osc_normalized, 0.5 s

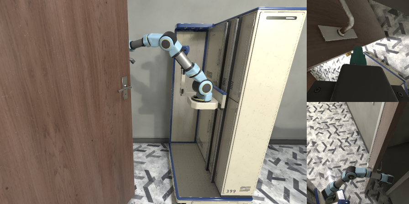R 167 -711 1044, 51 3 -86, -81 -32 -49, 0. Camera 1278 -485 1259, -94 0 -33, 0 100 1

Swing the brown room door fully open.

[0.480, -0.257, 0.304, 0.080, -0.540, -0.004, 1.00]
